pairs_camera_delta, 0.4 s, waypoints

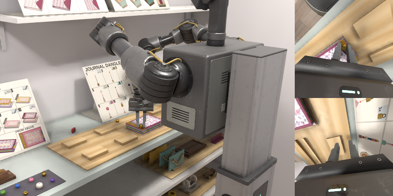R -13 5 1748, -1 95 32, -74 -22 63, 29. L -30 121 1490, -2 95 32, -100 -2 0, 17. Base. Camera 1466, 1 -95 -32

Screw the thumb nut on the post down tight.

R: position x=+0 y=+0 z=+0 rotation rx=+0.1 ry=+0.3 rz=+0.1 | L: position x=+0 y=+0 z=+0 rotation rx=-0.8 ry=+49.5 rz=+16.7 grip=-4 | base forward=+0 left=+0 turn_left=+0.0
